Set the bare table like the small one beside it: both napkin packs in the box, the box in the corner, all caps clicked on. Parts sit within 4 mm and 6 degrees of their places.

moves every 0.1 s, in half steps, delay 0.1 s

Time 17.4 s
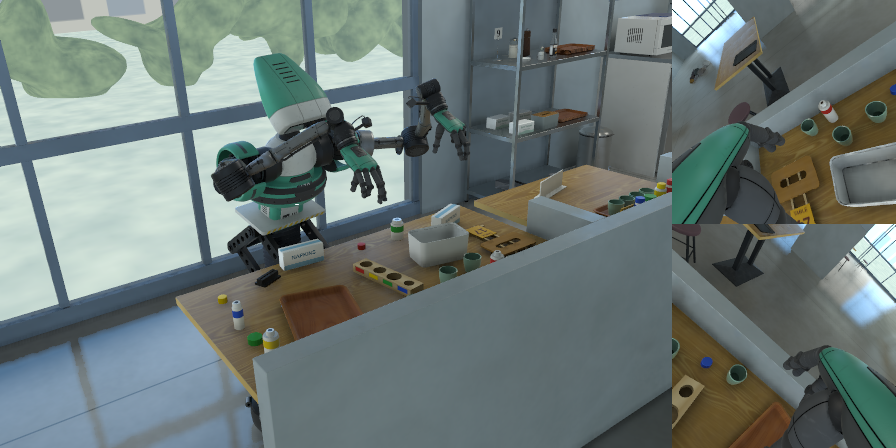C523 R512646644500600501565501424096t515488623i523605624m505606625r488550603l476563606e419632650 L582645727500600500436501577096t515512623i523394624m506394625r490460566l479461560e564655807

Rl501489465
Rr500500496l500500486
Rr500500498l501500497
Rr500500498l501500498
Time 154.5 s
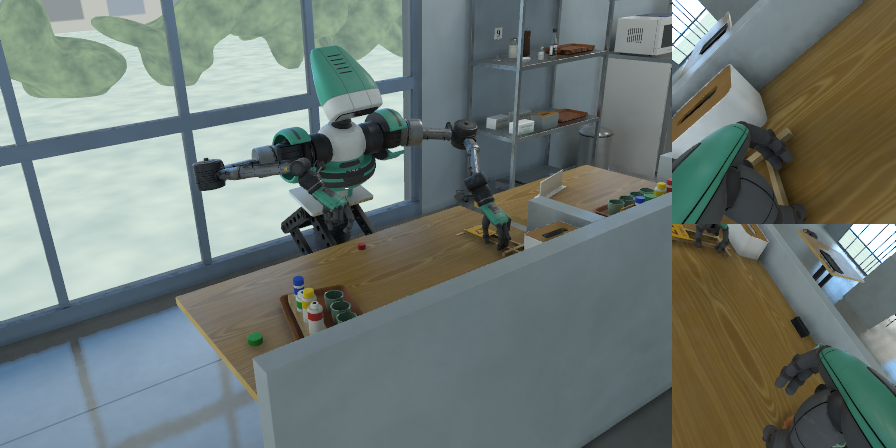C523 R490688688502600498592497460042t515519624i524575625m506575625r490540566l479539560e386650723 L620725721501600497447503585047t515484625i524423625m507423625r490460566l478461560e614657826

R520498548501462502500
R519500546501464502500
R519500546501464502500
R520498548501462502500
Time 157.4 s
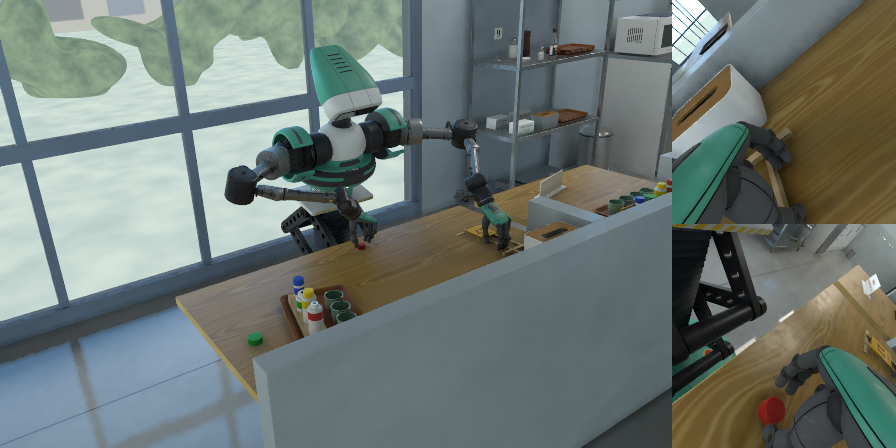C523 R508723733500600499567501574042t515519624i524575625m506575625r490540566l479539560e416653695 L620725721501600497447503585046t515484624i524423625m507423625r490460566l478461560e614656826

Lt501501500
hold
Rt500503500i500497500m500497500
Rt500505500i500495500m500495500
Ri500495500
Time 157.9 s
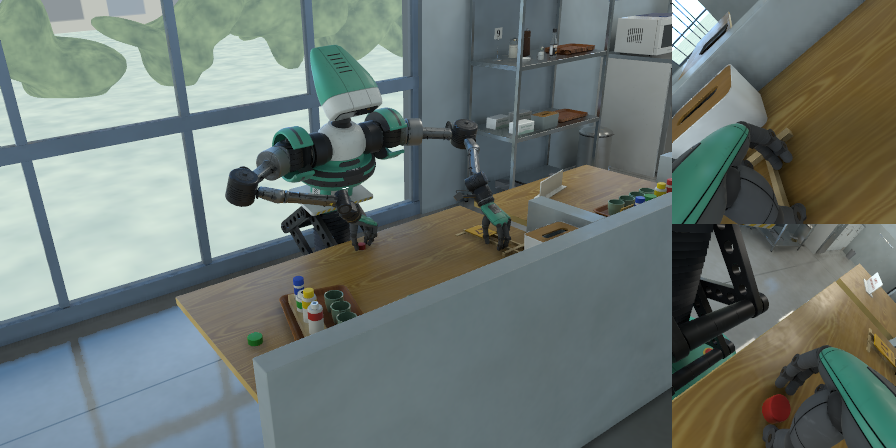C523 R508726733500600499567501574041t515519624i524575625m506575625r490540566l479539560e416653695 L620725721501600497447503585046t515484625i524423625m507423625r490460566l478461560e614656826

Rt500504500i500495500m500495500
Rt500503500i500495500m500495500
Rt500503500i500495500m500495500
Rt500503500i500495500m500495500
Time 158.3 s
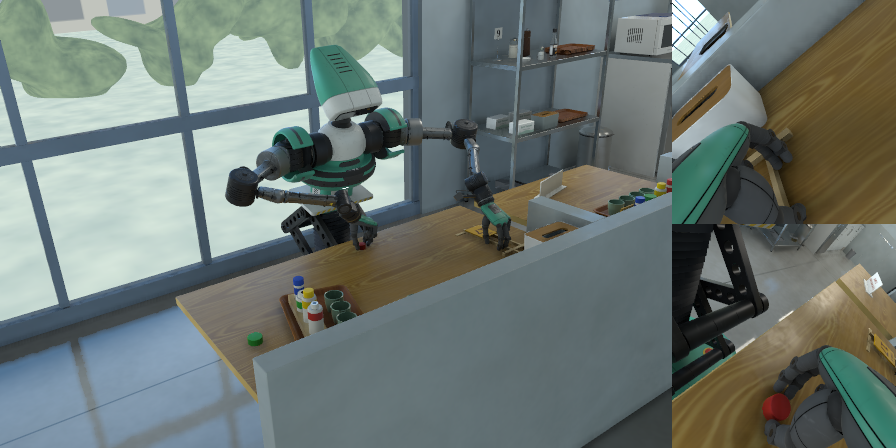C523 R508726733500600499567501574029t515524624i524568625m506568625r490540566l479539560e416653695 L620725721501600497447503585046t515484625i524423625m507423625r490460566l478461560e614656826

Rt500504500i500495500m500495500
Rt500499500i500499500m500495500 Lt501501499
Rt500501500i500499500m500499500
Rt500508499i499497499m500498499r500500499l500500499
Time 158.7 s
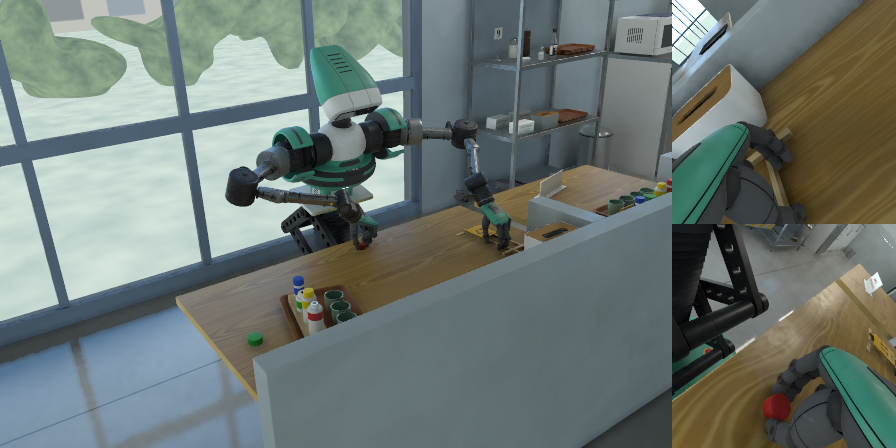C523 R508725733500600499567501574024t515525625i524564626m506563626r490540566l479539560e416653695 L620725721501600497447503585046t515484624i524423625m507423625r490460566l478461560e614656826

Rt501514497i499494498m500497498r500500497l500500497 Lt500501500
R500496500t501511497l501500497 L501500502
R498474494500502500500t501511497i499493498m500494498r500500497 L506500505
R495454484500508500500r500500497l501501498e479482512 L513500510t499500501
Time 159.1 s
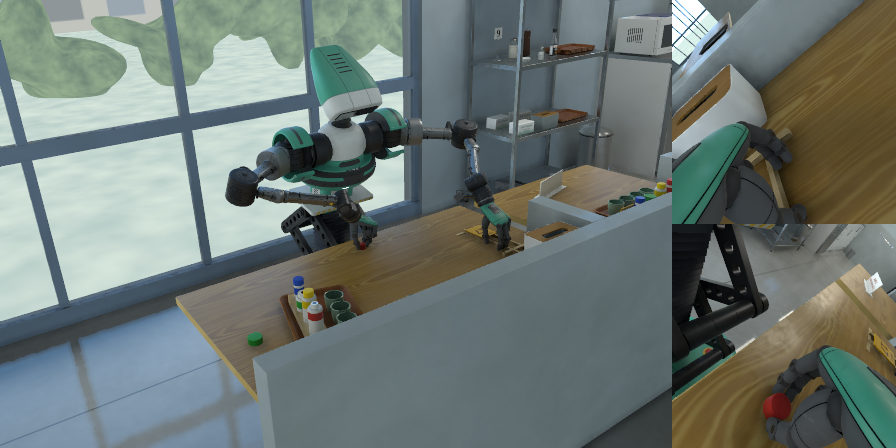C523 R508725733500600499567501574022t515527624i524564625m506563625r490540564l479539557e416653695 L620725721501600497447503585047t516485624i524423625m507423625r490460566l478461560e614656827

R488454461500518500500l500500498e463478521 L517500512
R482464438500528500500t501512498r500500497l500500498 L517500512t499499501
R480474422501534502500r500500497l500500498 L517500512t499499500
R479478415501536502500t501513497l500501498 L517500509
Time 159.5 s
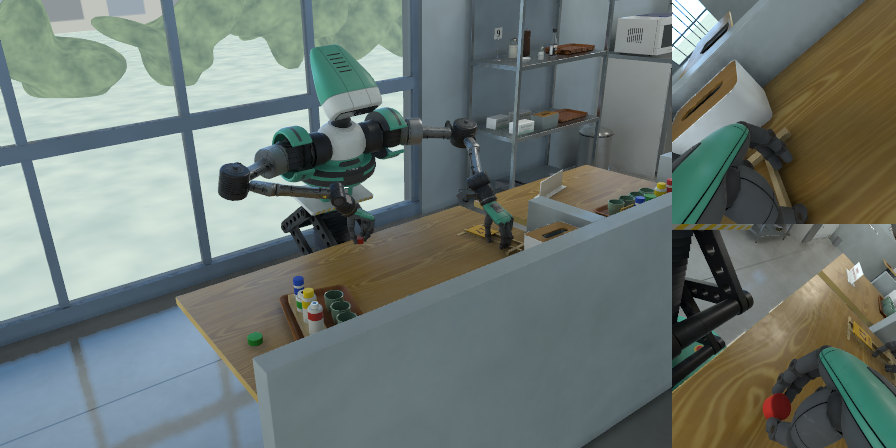C523 R506716725500600499576500565022t515527624i524563625m507563625r490540561l479540555e408650700 L623725724501600497447503585047t516485625i524423625m507423625r490460566l478461560e614656829

R481480414500536500500r500501497l500501498 L512500506t498500500
R479480415500536500500i499493498l500501498 L504498502
R478480416500536500500i499492498m499494497 L495482497t498500500
R478480413500536500500t501513496m499493497r499501499l500501499 L487464487
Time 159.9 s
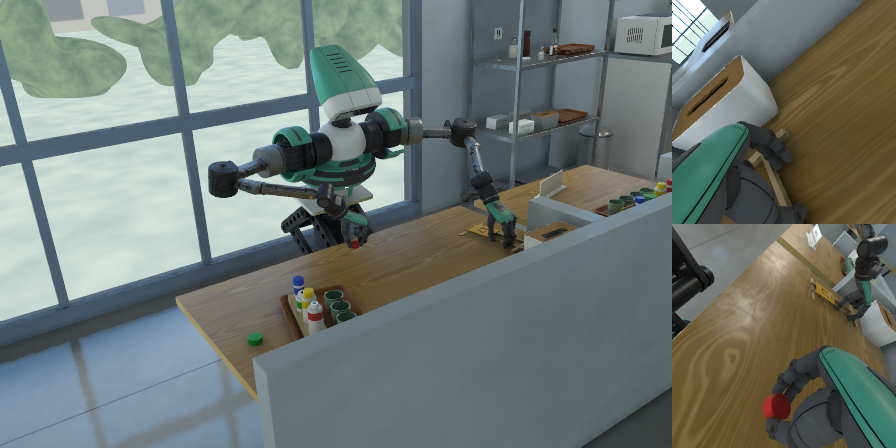C523 R501712706500600500591500542021t515527625i524564625m507563625r491541557l479541552e399649706 L625725725501600497447503585047t515484625i524423625m507423625r490460566l478461560e614656830

R478482413498536501500t501514496 L490454465t501500500
R478482416498536501500 L494452441
R478480416500536500500r500502499 L498452423
R478480413500538500500t502515496 L500452416e498484423
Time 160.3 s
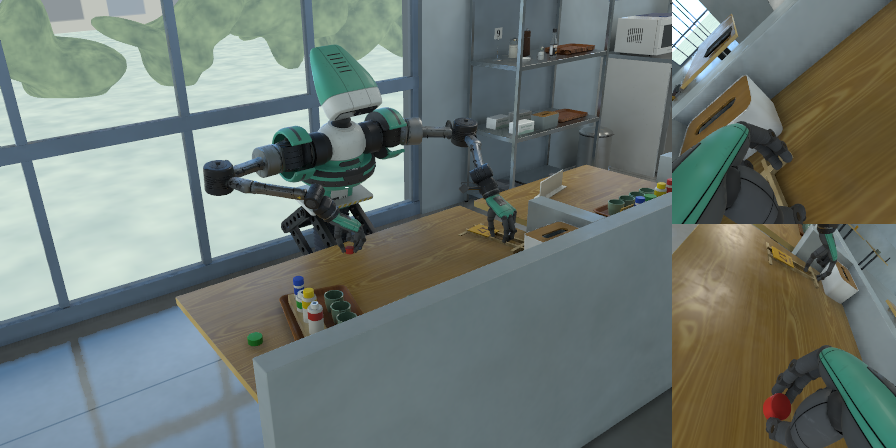C523 R497708687499600500599501515021t515527624i524563625m506562625r490542556l478542551e396649710 L624716718501600497447503585047t515484625i524423625m507423625r490460566l478461560e614654824

R478480413498538501500 L505454415
R478480416498536501500i498492498 L513458419499502498500
R479480418500536500500 L527476431
R479480415498536501500 L540490444
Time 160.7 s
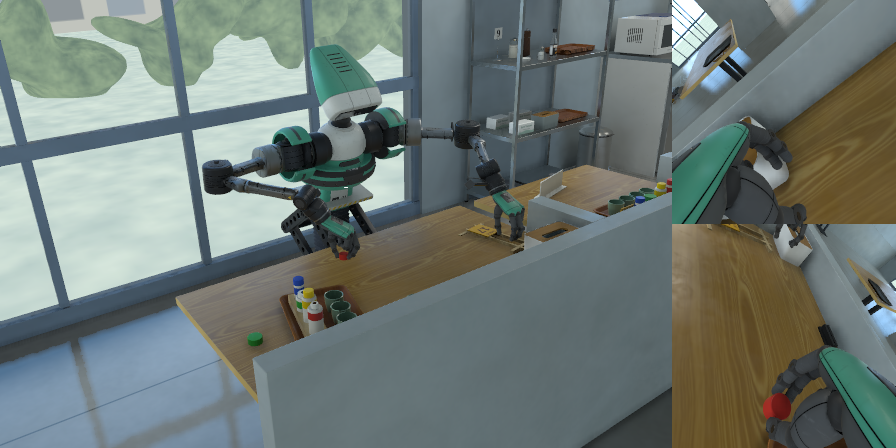C523 R492704668499600501599501487021t515527624i524563626m506562625r490543556l478542551e395649710 L625707699501600498448503585047t515484625i524423625m507423625r490460566l478461560e613652807

R479480415498536501500 L541500455
R479480415498536501500 L536502465
R478480416497536500500 L521502481
R478480416499536498500e516488485
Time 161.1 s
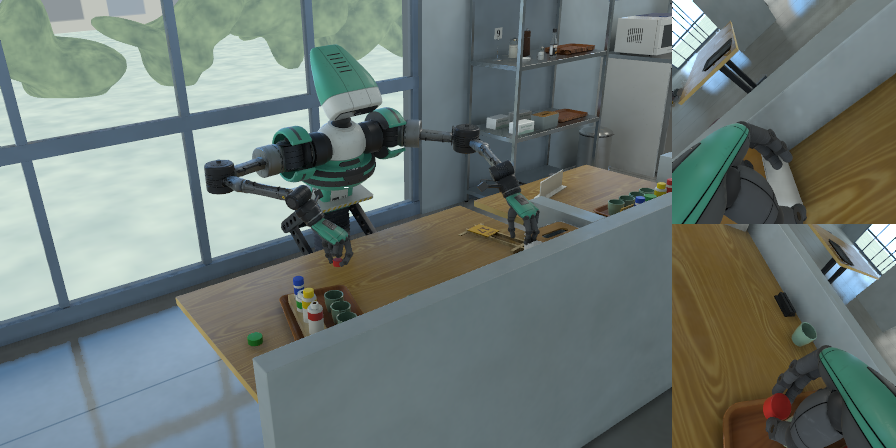C523 R487699649499600501592502461021t515527624i523563626m506562625r490543556l478542551e398648708 L633706689501600497448503585047t515484625i524423625m507423625r490460566l478461560e610653796

R478478416500536500500e522484480
R478478416498538501500 Le501494502
R478482416498538501500
R478480413498536501500
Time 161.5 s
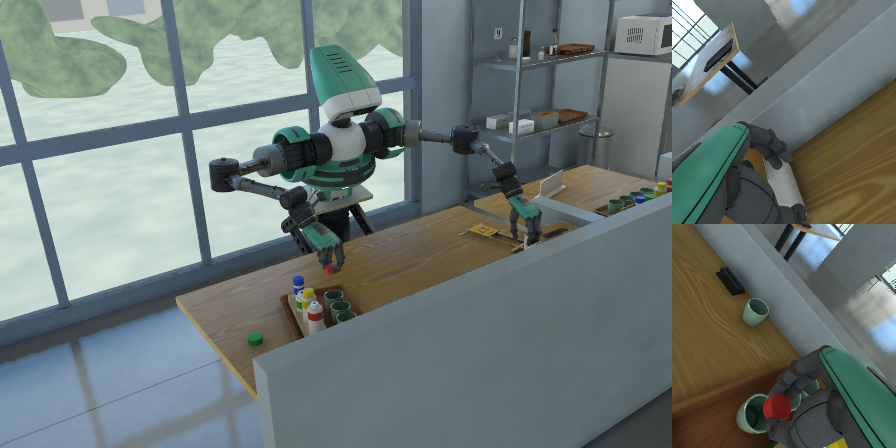C523 R482695631499600501577502437021t515527624i523563626m506562625r490543556l478542551e403645703 L634707688502600497448503585047t515484625i524423625m507423625r490460566l478461560e609653795

R476480414498536501500
R479480415498536501500
R479480415498536501500
R478482416498536501500
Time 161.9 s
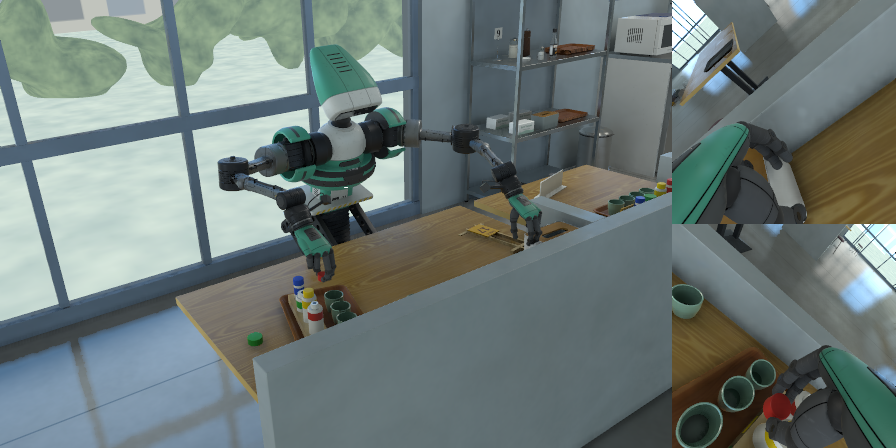C523 R477691612499600502557502418021t515527624i523563626m506562625r490543556l478542551e412643698 L634706688502600497448503585047t515484625i524423625m507423625r490460566l478461560e609652795

R480488422498534501500
R484500434498530501500
R491522456498520501500
R494536477
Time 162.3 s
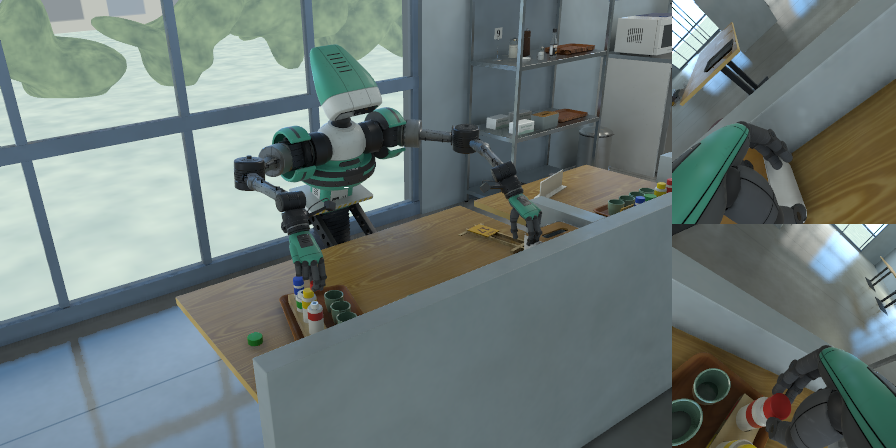C523 R473689595499600502535502406021t515527624i523563626m506562625r490543556l478542551e425642692 L634706688502600497448503585047t515484625i524423625m507423625r490460566l478461560e609652795

R497528492498502501500 L500498500
hold
R501500502498500501500t500515496i499491497
hold
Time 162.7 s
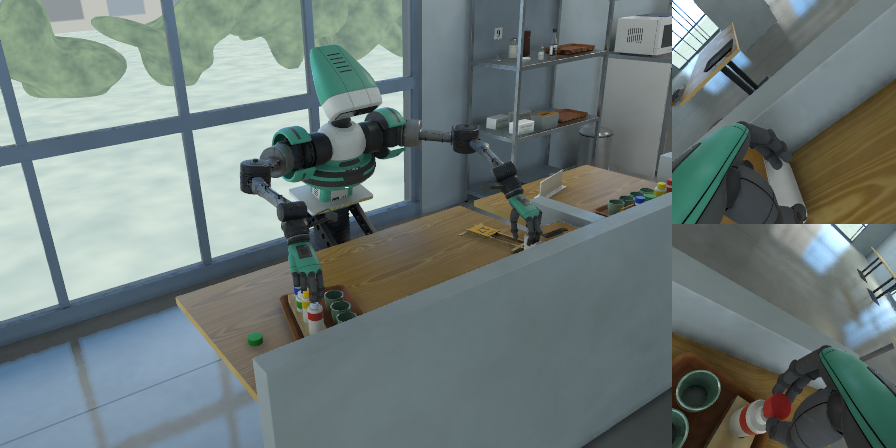C523 R472694592499600501531502405021t515527624i523563626m506562625r490543556l478542551e428644691 L634706688502600497448503585047t515484625i524423625m507423625r490460566l478461560e609652795

L501500502
L504500502
L506498505
L508498507
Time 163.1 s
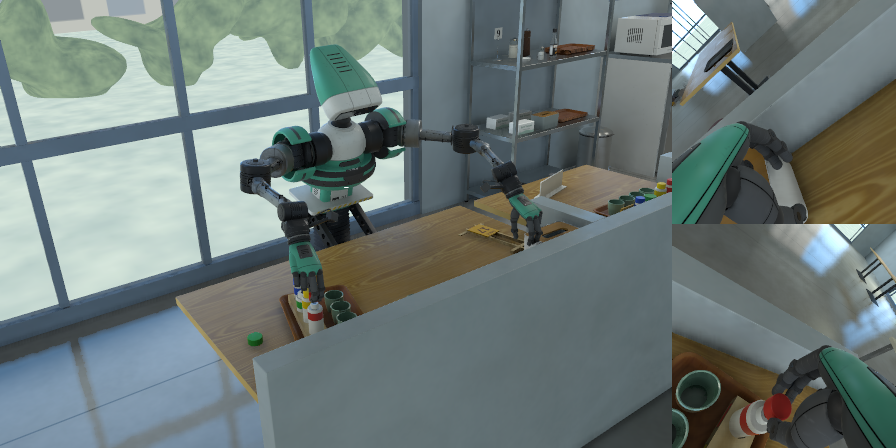C523 R473694592498600501531502405021t514527624i524563625m506563625r490543556l478542551e428644691 L635706688502600497448503585047t515484625i524423625m507423625r490460566l478461560e609652795

L508500507
L506500505
L501498502
Rt503515496 L494494499m499499500
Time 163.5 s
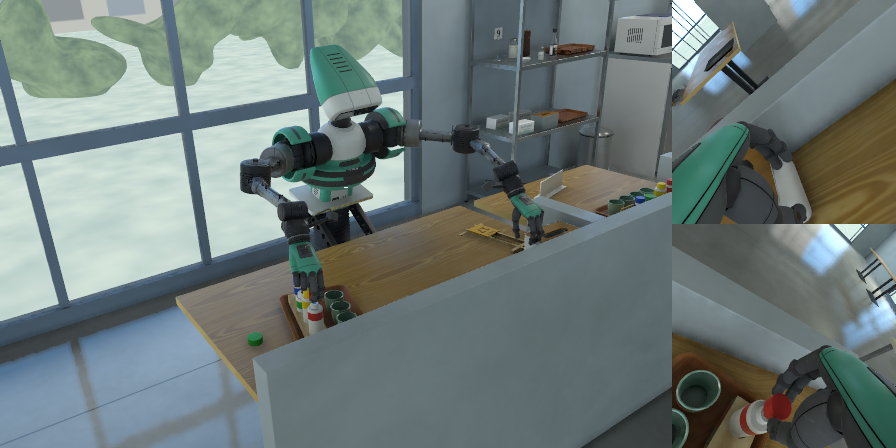C523 R473694592498600501531501405021t514527624i524563625m506563625r490543556l478542551e428644691 L636706689502600497448503585047t515484625i524423625m507423625r490460566l478461560e610652796

L488490497
L490492497
hold
hold
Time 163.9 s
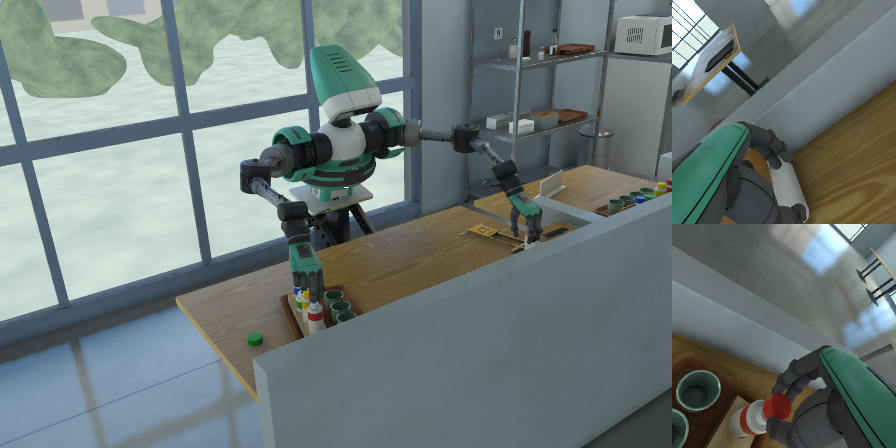C523 R473694592498600501531501405021t515527624i524563625m506562625r490543556l478542551e428644691 L635705689502600497448504585047t515484625i524423625m506422625r490460566l478461560e610652796

hold
R498504504499502496500
R495510506498502491500
R495518506
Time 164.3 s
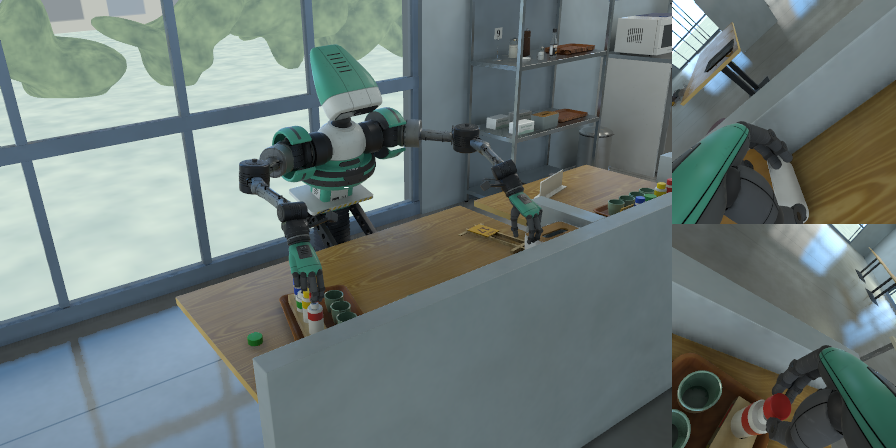C523 R472695593500600501530501405021t515527624i524563625m506562625r490543556l478542551e427644691 L635705689502600497448503585047t515484625i524423625m506422625r490460566l478461560e610652796

R500522503
R500522500
R500518500t501512497i499494498m500495498
R500508500t500504499i500498499m500498499
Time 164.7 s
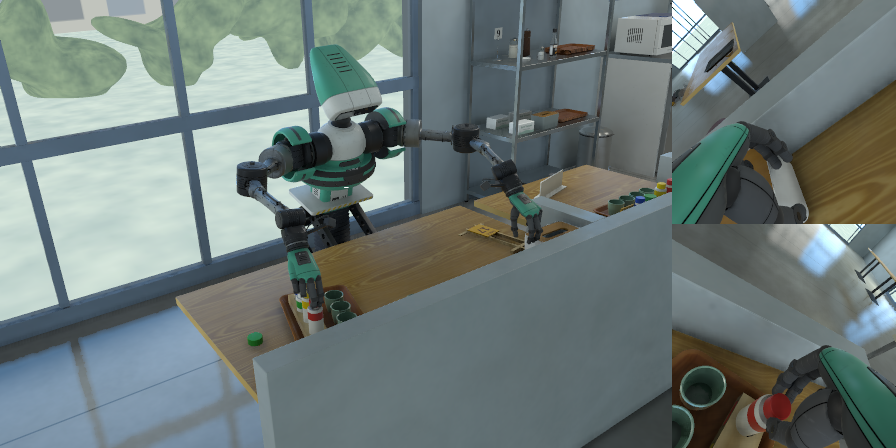C523 R472700593502600500530500405021t515527624i524563625m506562625r490543556l478542551e425646692 L635705689502600497448503585047t515484625i524423625m506422625r490460566l478461560e610652796

Rt500499500i500501500m500501500
Rt500499500i500501500
Rt500498500i500502500m500502500
Rt500498500i500502500m500503500
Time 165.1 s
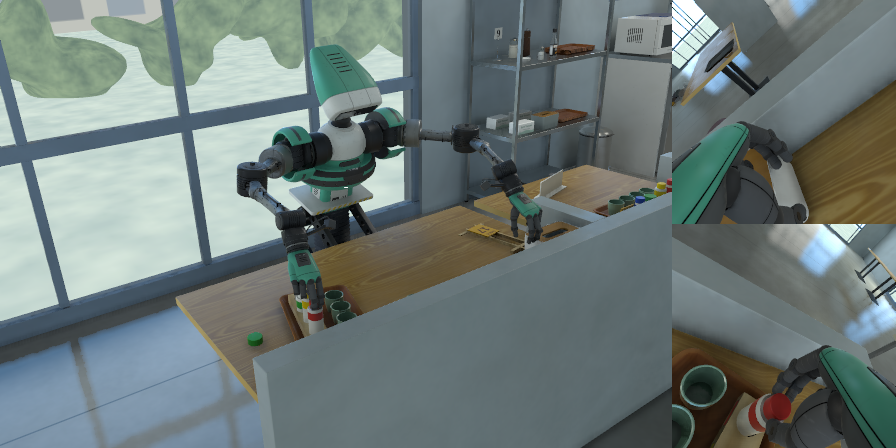C523 R472700593502600500530500405024t515525624i524565625m506564625r490543556l478542551e425646692 L635705689502600497448503585047t515484625i524423625m506422625r490460566l478461560e610652796

Rt500495500i500507500m500507500r500499501l500499501
Ri500507500m500507500r500499502l500500503
Rt500498500r500498506l500499503
Rr500499504l501498506
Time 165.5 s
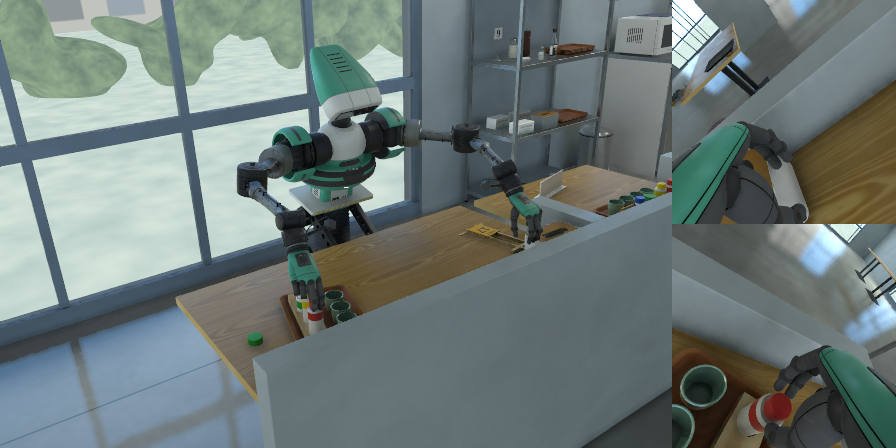C523 R472700593502600500530500405036t515521624i524572625m506571625r490542557l478541553e425646692 L635705689502600497448503585047t515484625i524423625m506422625r490460566l478461560e610652796

R500496500r500499507
R500482500r500499505l500500503e500486503
R502466499r500499503l500500502
R505470486r500500502
